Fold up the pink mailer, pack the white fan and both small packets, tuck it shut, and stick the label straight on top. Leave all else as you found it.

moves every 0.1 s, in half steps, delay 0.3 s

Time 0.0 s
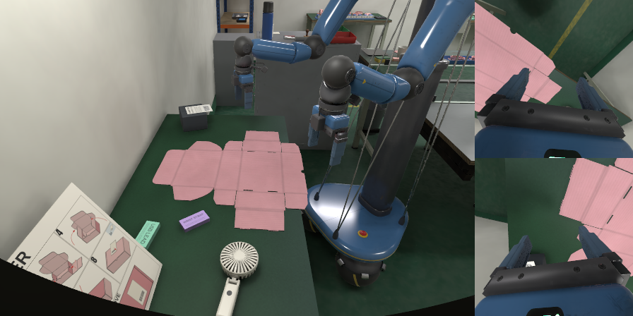C535 R504632543500600500538500407094e578581571 L559618423500600500538500407094e624582464

hold
B501502498
B504509491
B509518482
B514526474
B518533466
B522540459
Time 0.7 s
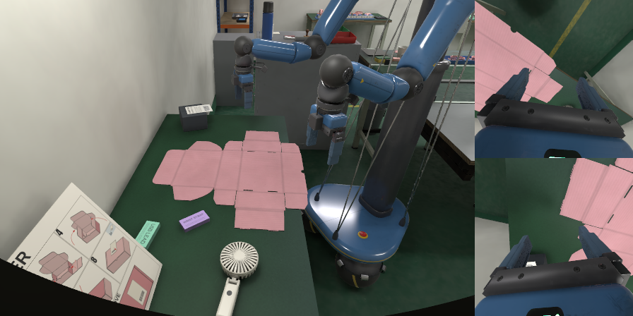C535 R504632544500600500535500406094e579581569 L555617423500600500535500406094e621582461

B526546452
B529551447
B531554443
B533557440
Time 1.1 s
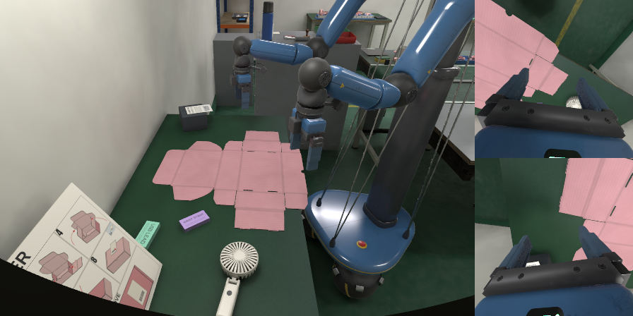C535 R502632543500600500523500403094e579581560 L538618416500600500523500403094e608582447

B534558439
B533558439
B532557440
R500500502 B531555442
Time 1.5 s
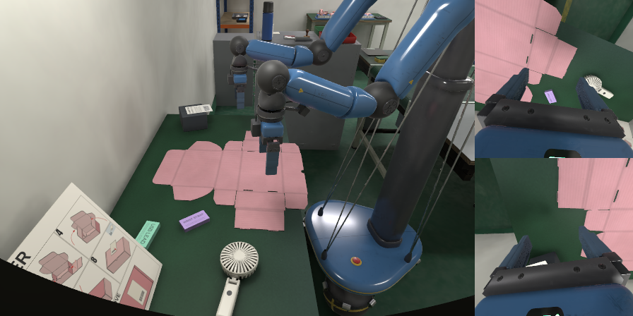C535 R498632543500600500503500400094e578581546 L509618412500600500503500400094e586582429

B530552446
B526547451
B522541457
B519534464
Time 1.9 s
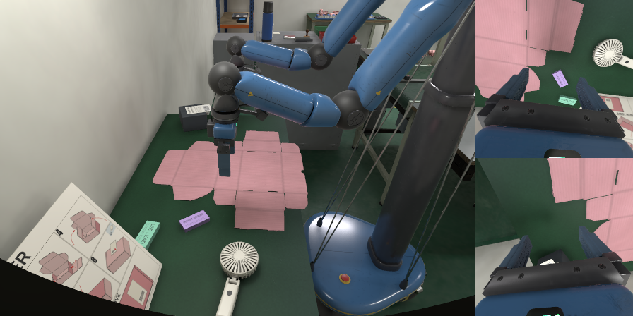C535 R496632544500600500488500401094e575581533 L486618412500600500488500401094e562582417

B515527472
B510519480
B505511489
hold
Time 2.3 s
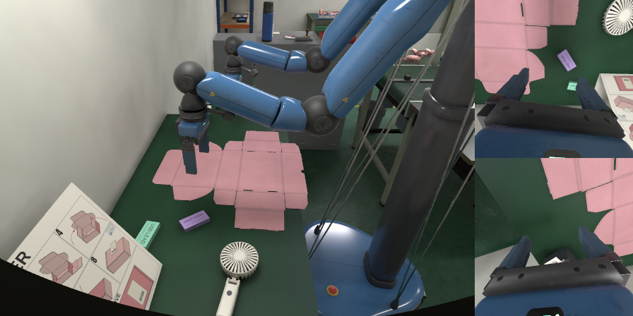C535 R494632544500600500476500403094e572581525 L469618415500600500477500403094e546582411

hold
hold
hold
hold
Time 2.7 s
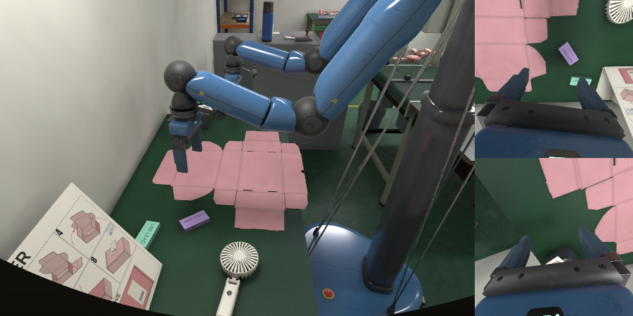C535 R494632545500600500475500403094e571581523 L467618416500600500475500403094e543582410

hold
R501518466498494500485 L521532507502494500485
R502536434496488501482 L546564515504490501482
R504542422496486501500 L558574519504488499500
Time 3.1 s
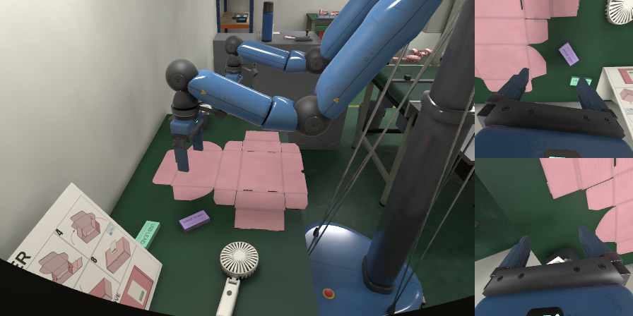C535 R494632545500600500475500403094e571581523 L467618416500600500475500403094e543582410

R506540424496488501479 L554572518504488499475
R503538430496488501500 L548568516504488501500
R500538435496488501495 L544564515504488501495
R501542425496488499500 L550572518506486499500
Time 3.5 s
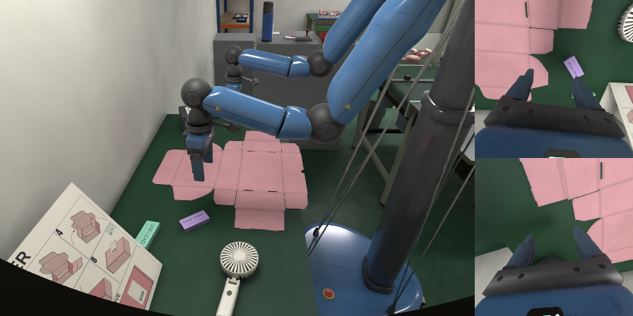C535 R495641529500600497484497401065e574583518 L478633420501600503483503401065e556588410

R502544419496488499500 L556580519506486499500
R502528446496492501500 L539552512
R501508482498496502500 L514514504502498500500
hold
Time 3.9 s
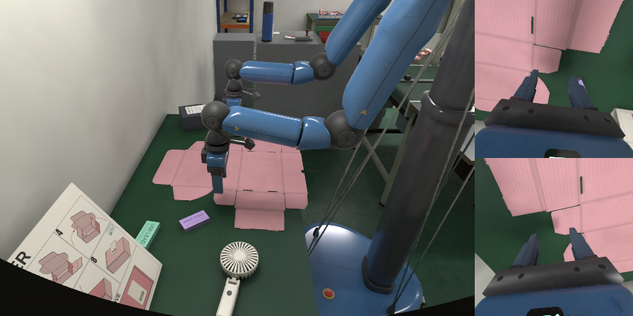C535 R495651512500600494494494400060e574584513 L490651424501600507494507400060e568591409

R500500502 L498500500
hold
hold
R500532500500504500500 L493532507498502500500
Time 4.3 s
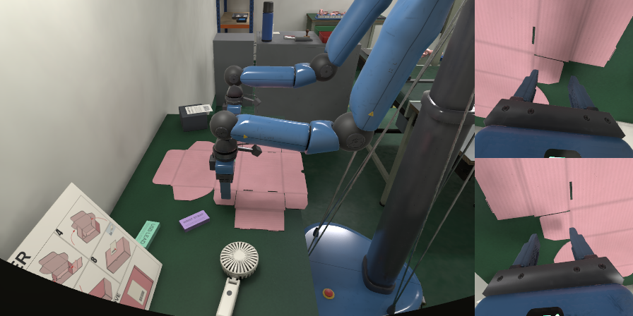C535 R495651511500600493495493400060e575584512 L490651424500600507494507400060e569592409

R500564500498506500500 L487564516
R500560498 L490560515500502500500
R498540498 L497540508
R497518491 L500518510
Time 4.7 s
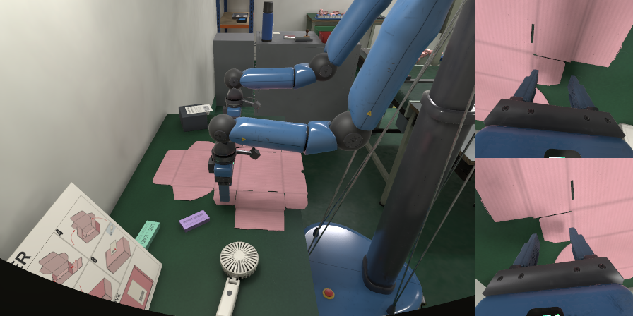C535 R495658511500600493492493401060e573583512 L489658425501600507493507400060e567591410

R500504486 L504504513
R500502486 L502502510
R499496494 L501496506
R499486492496500499500 L501486508
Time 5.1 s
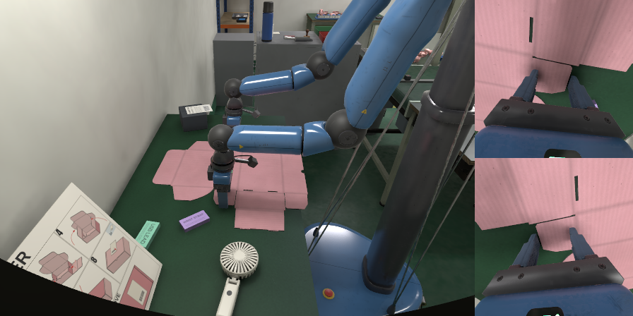C535 R495663509499600493492493401061e572582512 L488663427500600506493506400061e566591410

R500476490494500501500 L501476508506500499500
R502466486492500501500 L502466512510500500500
R501460480488500500500 L503460519512500500500
R500458472486500500500 L504458527514500500500
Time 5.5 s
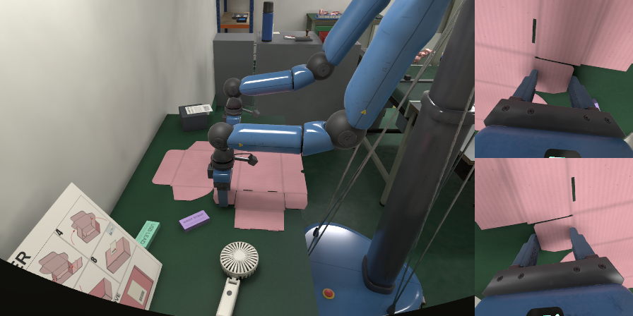C535 R495660509499600492492492401061e573583512 L488660428501600507493507401062e566591410

R499460465482500501490 L505458535518500499490
R499462455476500500500 L505460545523502497500
R498468447471500502481 L504468551529502496480
R497484441467500501500 L505484557533500497500
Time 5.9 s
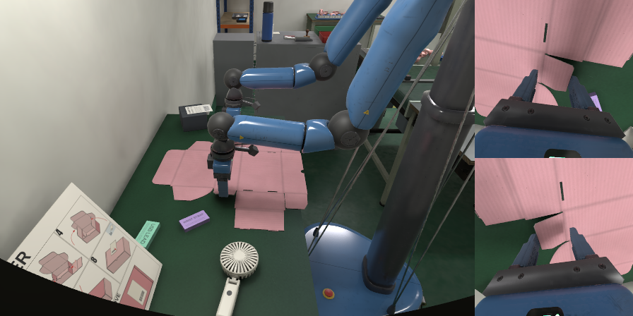C535 R494651505499599485492485401061e574584512 L489651432500599515493515401062e567591410

R497504441467498501491 L505502557533500497477
R499524443474498500500 L506526556525500496500
R498540449482500499496 L504540551519500497497
R499558457490500498500 L503558543510500498500
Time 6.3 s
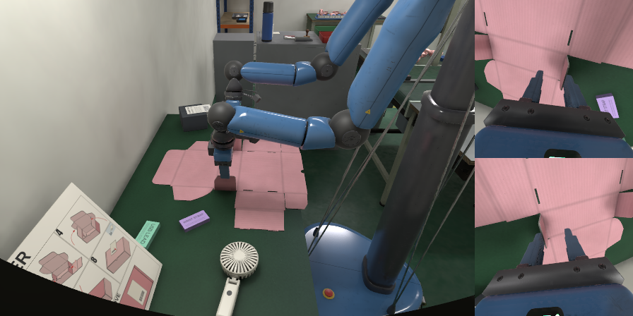C535 R494644494497594466493466406033e574584512 L490644442501594534493534406033e567591410

R494554463 L500556538
R498550473500500502500 L502550527500500500500
R501546482502500502500 L503546517498500502500
R504530490502500500500 L503532509498500502500
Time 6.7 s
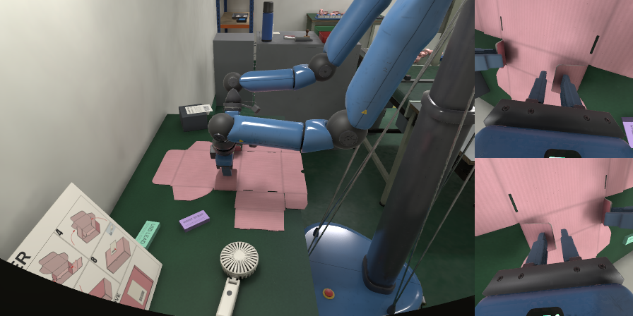C535 R493654485498591458493458410029e572583510 L490654452504591541493542409030e566591411

R502510498502500500507 L502512500498500500506
R504484513507500497500 L502484486492500499500
R505454535515500496515 L502454464484500500514
R504442565525500498500 L496442435475500502500
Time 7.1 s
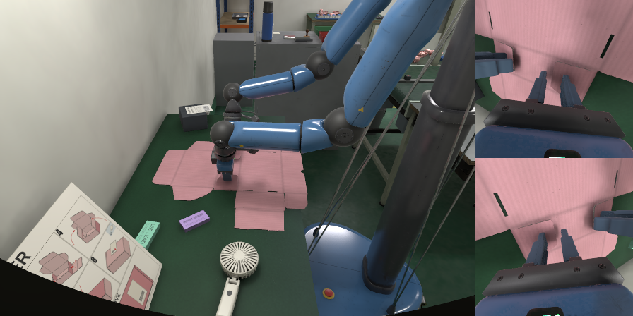C535 R492659483496591460493460409029e570581509 L490659454502592540493540408030e564590412

R511444583533500499509 L499444417469500501522
R528440567531500499500 L515438429471500502500
R544436543523500497500 L538436453478500501500
R577468528515500496500 L574468465486500500500
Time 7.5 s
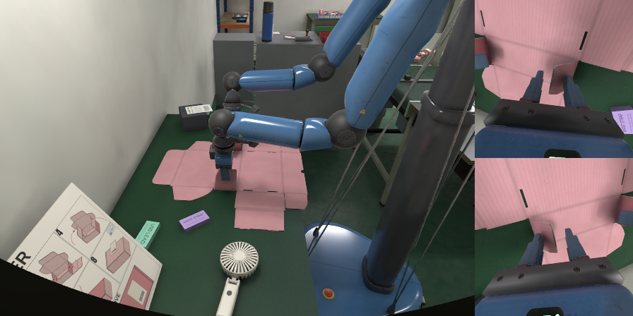C535 R494649495498597476493476403052e575584510 L490649442502597523493524403052e567591411

R606506520509502497505 L604504466492500499505
R621522517 L617522465494500499500
R623522517504500501500 L616522467494500501500
R619522516506500499500 L614522467
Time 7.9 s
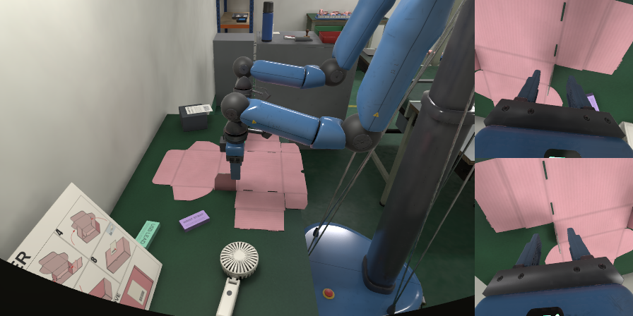C535 R509643502499599488492488401057e590590510 L504643433501599512493512401057e581593408

R615524516 L612524469496500499500
R615526516504500499500 L612526467496500499500
R611524515504498499503 L606524470496500499503
R569514511 L568514480
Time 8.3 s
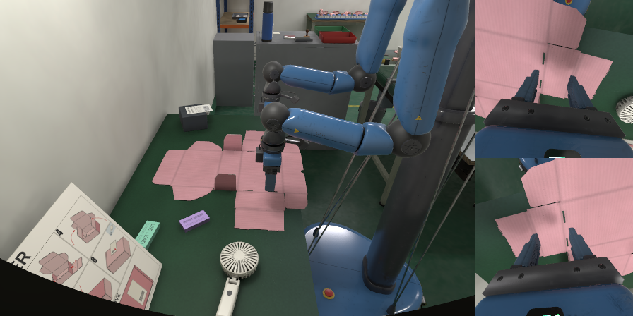C535 R539648506499600491492491401057e616594511 L532648424500600508493508401057e607592402

R524504504 L523504493
hold
hold
hold
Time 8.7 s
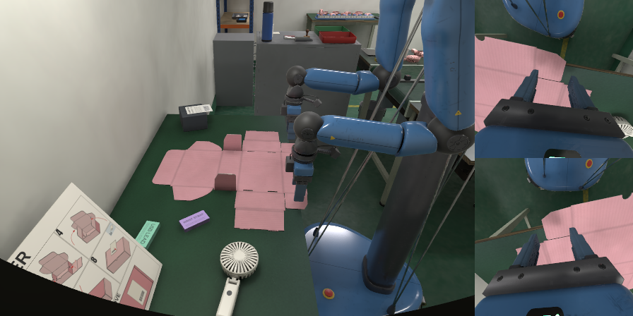C535 R552650507499600493492493401060e631592510 L545651421500600507493507401060e622587399

R500500500
hold
hold
hold
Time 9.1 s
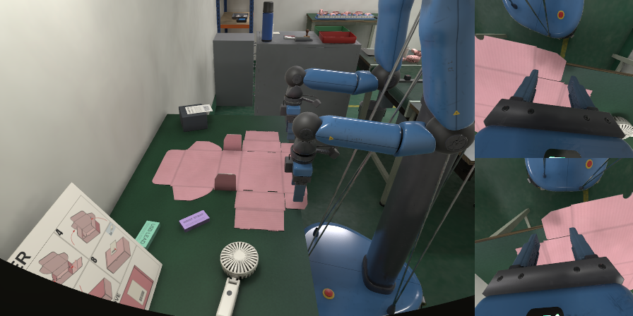C535 R551651507500600493492493401060e631592511 L544651421501600507493507401060e621587399

R499536496 L499536504
R497568491 L501566506
R499562494 L501562506
R499540496 L501540504
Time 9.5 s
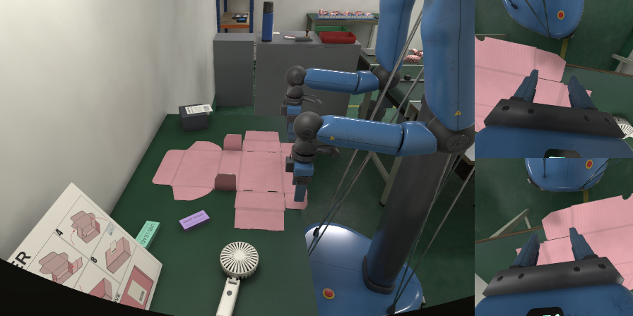C535 R551654507500600493492493401060e631592511 L544654421500600507493507401060e621587398

R499520492 L503518509
R500504486 L502504512
R500502486 L502502512
R499496492498500500500 L501496508502500498500
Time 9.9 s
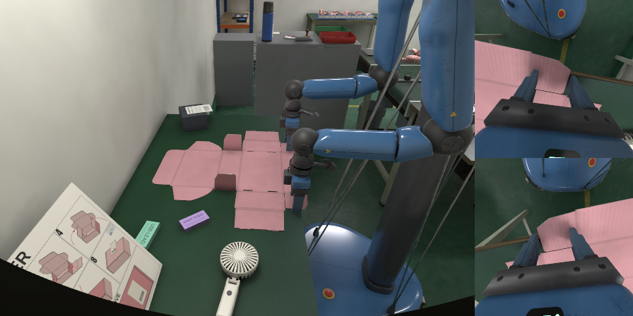C535 R551663506500600494492494401062e630592511 L544663422500600506493506400061e619588398

R499486494496500501500 L501486506504500499500
R499476492492500501500 L501474508506500499500
R500466486490500500500 L502466512510500500500
R501460482488500500500 L503460519512500500500
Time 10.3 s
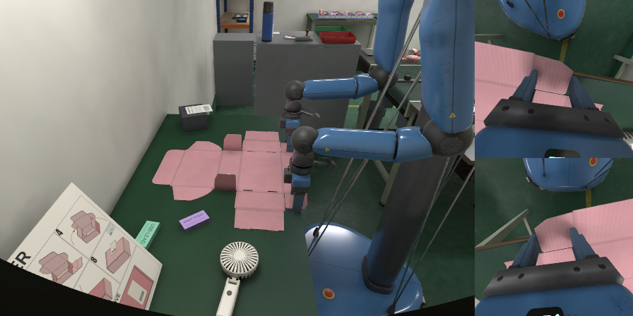C535 R550661505500600494492494400062e630593511 L544661423501600506492506400062e619588397

R500458474486500502500 L502458527514500498500
R499458465482500501490 L503458535518500499490
R499460455476500500500 L503460545525500498500
R498466447469500501480 L504466553529500496480
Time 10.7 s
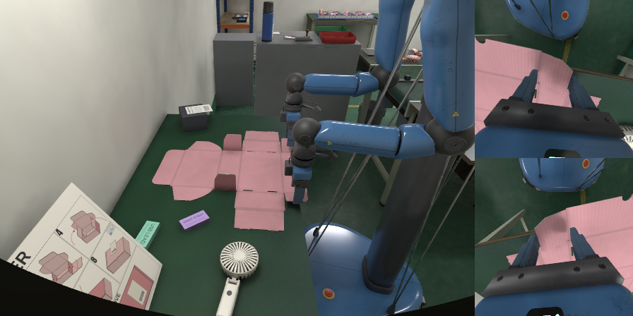C535 R550654503499599488492488401063e631592511 L545654426501599511493511401062e620587397

R497484443467500501500 L503482557533500497500
R497502443467500501472 L503504559533500497489
R497524443472500500500 L503524557527502496500
R496540447480500499497 L502540553519502497500
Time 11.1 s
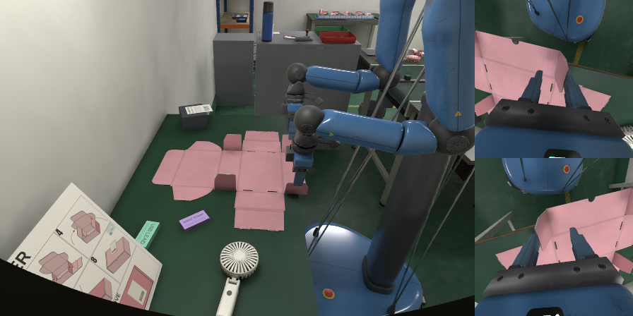C535 R550644492497595469493469405041e631592511 L546644436502595531493531405035e621587397

R497558455 L501556543510500498500
R494552461494500501500 L498550538506500499496
R498548473498500502500 L504550527500500500500
R501548482502500500500 L505548519
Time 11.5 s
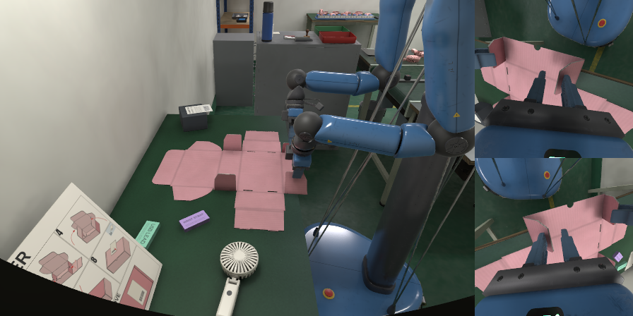C535 R549653481497591459492459409030e630593512 L546652447503591541493541409029e619588395

R502532490 L503532509
R502510500502500500506 L500510500498500500506
R504484515506500499500 L500482486492500499500
R505454535514500498515 L500454464484500500515
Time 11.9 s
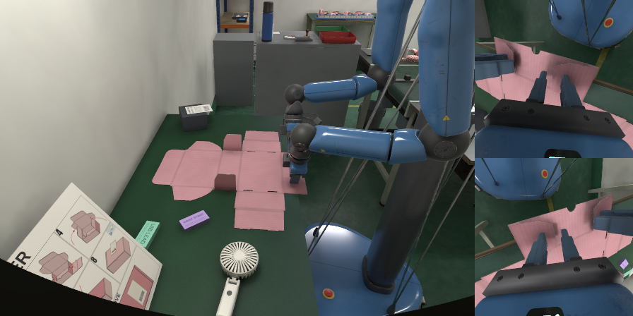C535 R548659478497592460493460409030e628593512 L546659450503591540493540409029e615588394

R504442565525500498500 L496442435475500502500
R508446582531498497515 L494448418469502503523
R509436558529490498500 L489442442471514504500
R507426523524480502485 L477440478475528504536
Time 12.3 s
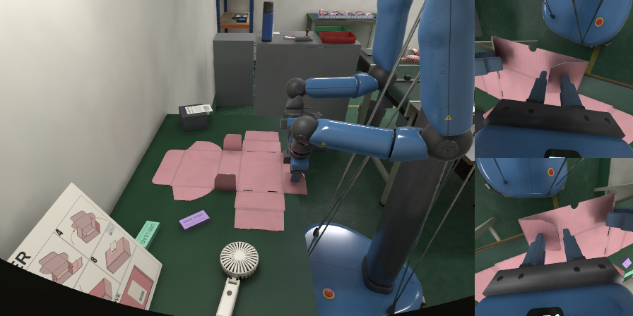C535 R549652486497595470492470405044e630593512 L546652442502596529492529405029e618588394

R503446496516464502500 L462472508483548507500
R503476478510450504482 L452510525491564509532
R509496469507436505500 L453524531495566507500
R513502466505430505487 L457522530495564505506
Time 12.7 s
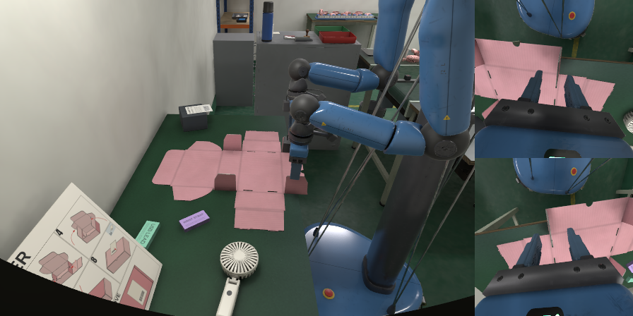C535 R551638492500599488513488402038e629593513 L540643437501599511464511407066e612590395

R514506472503438505500 L454526533495572505500
R516510478504448503493 L448530538493582505513
R515518480504450503500 L450528535495576505500
R515524480504446503493 L455524529495566505500
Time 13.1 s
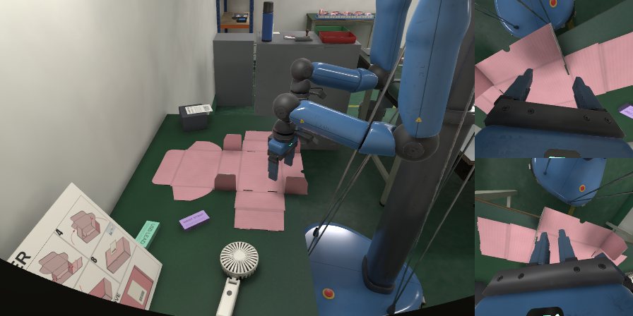C535 R553639486501600492558493419015e628593515 L529649444502600506421505439087e599593400

R521532479504440503500 L450528535495574505500
R528540478506434503500 L446530538493582503500
R534550475505426505500 L464518525496554501500
R537556473505424505500 L489506508
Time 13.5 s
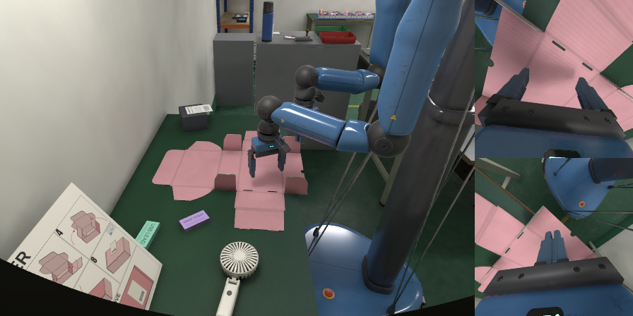C535 R557644481501600496584496445004e629592517 L520654451501600502401501483093e587594407

R525538484504450503500 L500500500
hold
hold
R500498500
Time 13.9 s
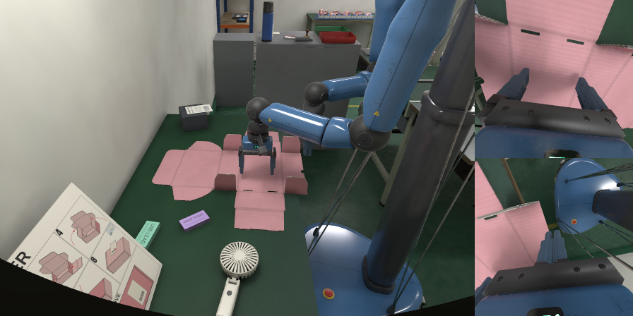C535 R563655477500600501600500492004e630592520 L515657454501600499400501507093e582593411

R500504500 L498504502500502500500
R500524500 L498524500
R500544500 L498542500500500502500
R500542500498500500500 L500540500
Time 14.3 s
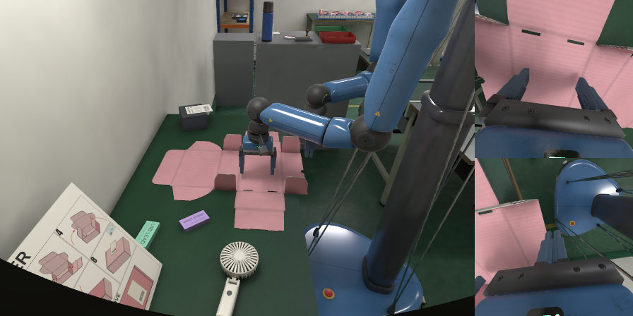C535 R563656477500600500600500492004e630592521 L515658454500600500400500508093e582593411

R498532500 L500528500
R490518500 L500520500
R484504502
R486496502 L500520498500500500500
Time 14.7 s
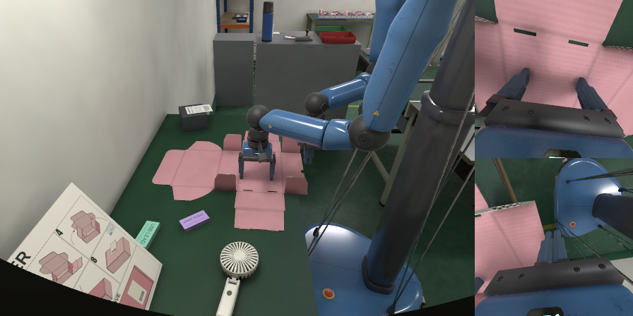C535 R563663476500600499600500492004e629592520 L515663454500600500400500508093e581593411

R492492501
R492484501501500504500
R490474502501500508500
R484468502502500512500
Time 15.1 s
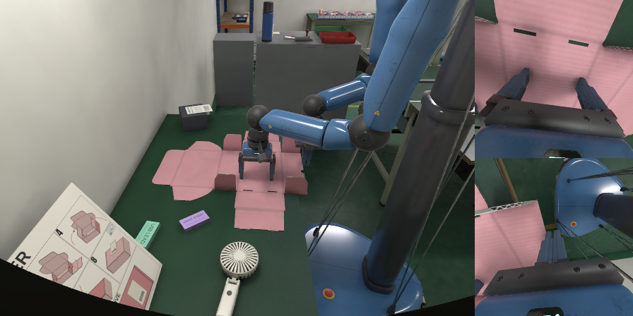C535 R562663477500600499600500492004e628592519 L515663454500600500400500508093e581593411

R479462503502500516500
R469458503501500520500
R461458504501500520500
R451462503501500518500
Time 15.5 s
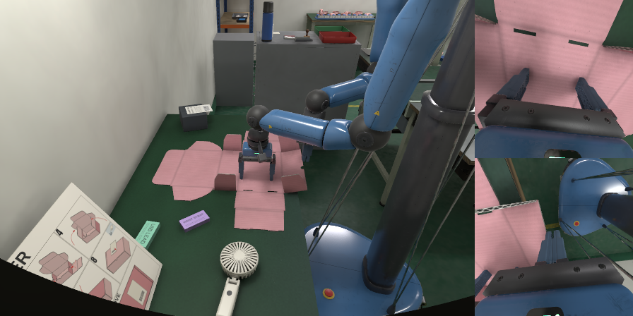C535 R560657477492600500599508493003e631592521 L515663454500600500400500508093e581593411

R441468505502500516500
R428478505502500514500
R430488505500502512540
R486492502501500508540
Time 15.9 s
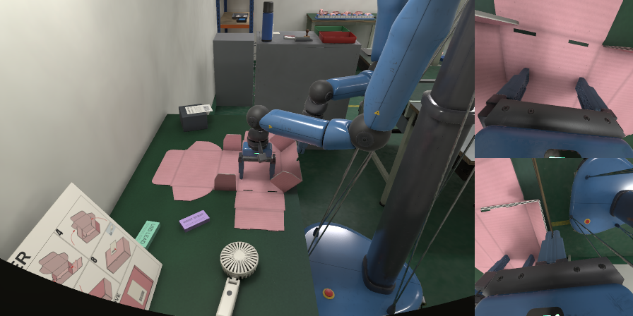C535 R553648477480598501598520493002e631592521 L515663454500600500400500508093e580593411

R543492499501500504540
R541490498499500504540
R516494500500500502540
R500500500500500500540
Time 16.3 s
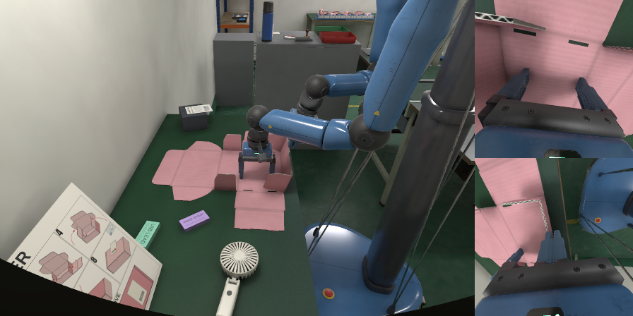C535 R550645478473596502596527493004e631592522 L515663454500600500400500508093e581593411

R496502499500500498539
hold
hold
hold
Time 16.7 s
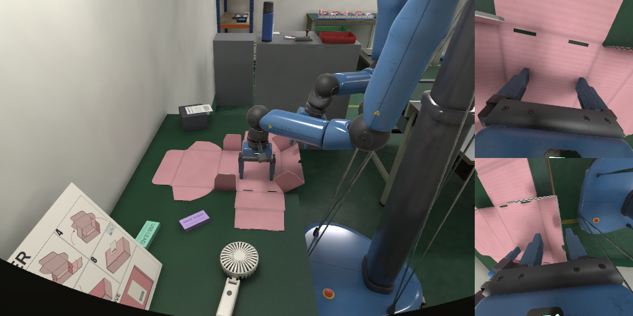C535 R553644477473596502596527493060e633591523 L515663454500600500400500508093e581593411

hold
hold
R494500501
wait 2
R496502499
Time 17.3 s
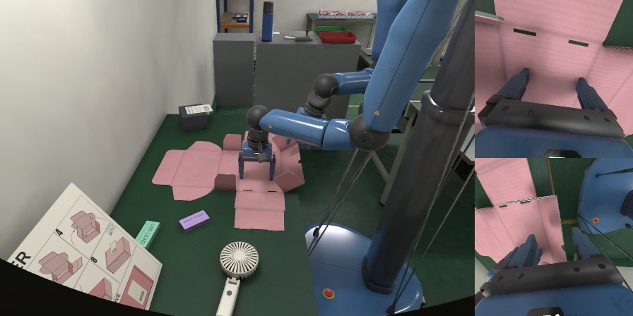C535 R553644478473596502596527493070e633591523 L515663454500600500400500508093e581593411

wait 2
R488536502499500496497
R477564505499500492490
R471544504499500492500
R471510502499500492476
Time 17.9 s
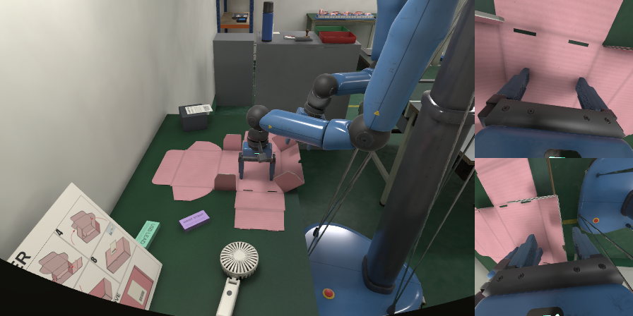C535 R552647478474597502596526493070e632591522 L515663454500600500400500508093e581593411

R471490502500500490500
R465484503500500490478
R465486505498500486500
R467488503499500482480
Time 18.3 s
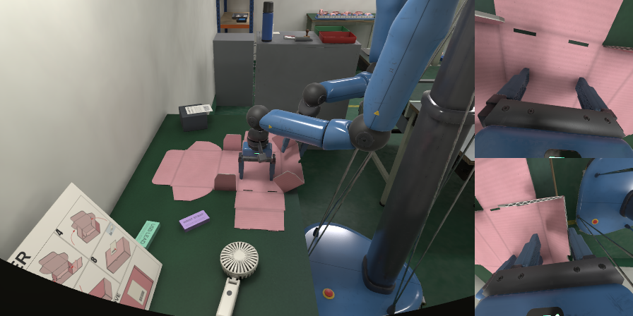C535 R547652478480598501598520493047e626593517 L515663454500600500400500508093e581593411

R473492504499500478500
R481498503499500478500
hold
R493500503499500496500
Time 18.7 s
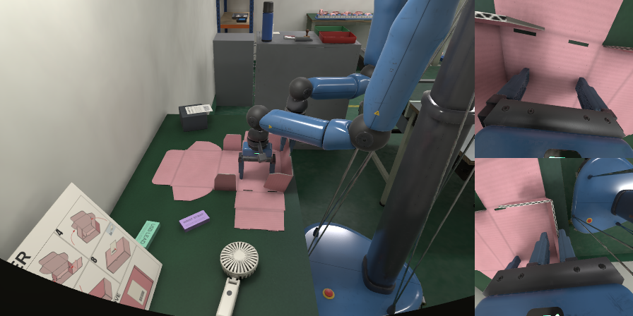C535 R541649479495600500600505493013e616594511 L515663454500600500400500508093e581593411

hold
R496500501500500500487
hold
hold
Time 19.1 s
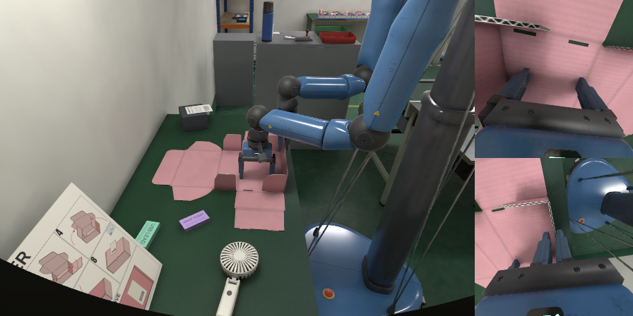C535 R540649479501600499600499493013e613594510 L515663454500600500400500508093e581593411

hold
R496504501
R496510501
R496516501
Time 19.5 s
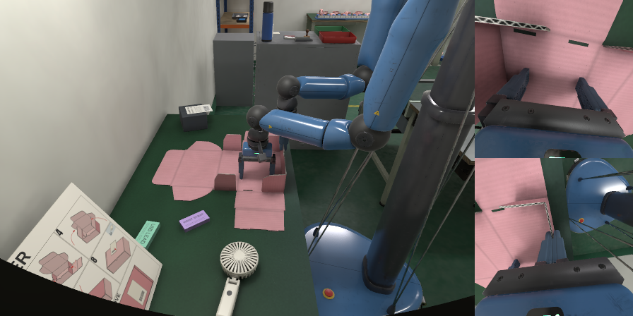C535 R540649479500600499600500493003e613594510 L515663454500600500400500508093e581593411

R498518502
hold
hold
L500472500
L496424497
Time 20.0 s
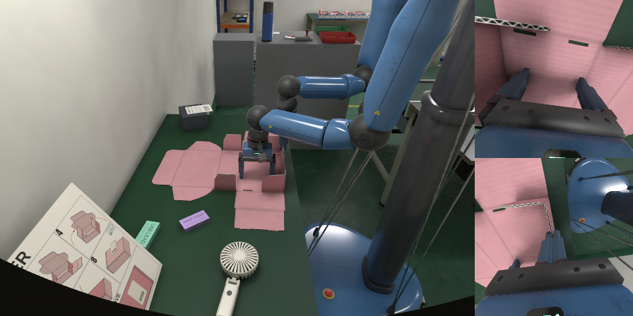C535 R540649479500600499600500493002e613593510 L515663454500600500400500508093e580593411

L478400488
L459408475
L433438459
L414470444
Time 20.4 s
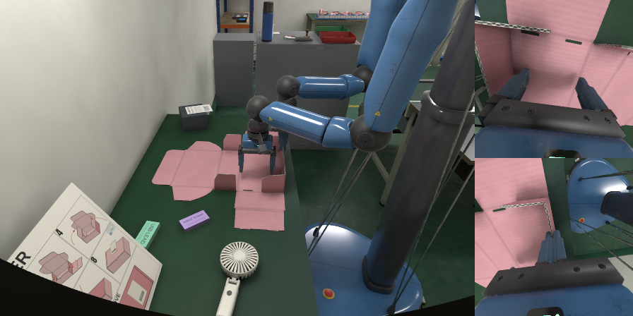C535 R539649479500600499600500493002e613594510 L512647452500600500400500508093e581593411

L402488438
L408494443
L441498465
hold
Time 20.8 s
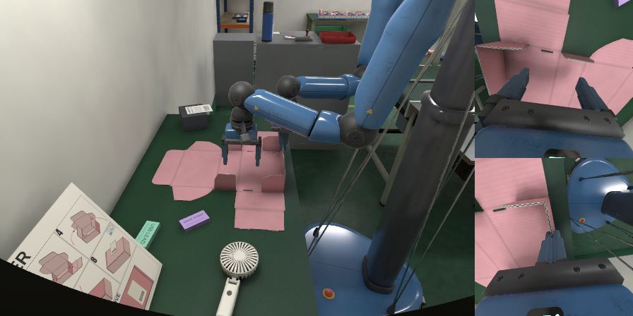C535 R539649479500600499600500493002e613594510 L496641442500600500400500508093e570592413

L498500500
hold
hold
hold
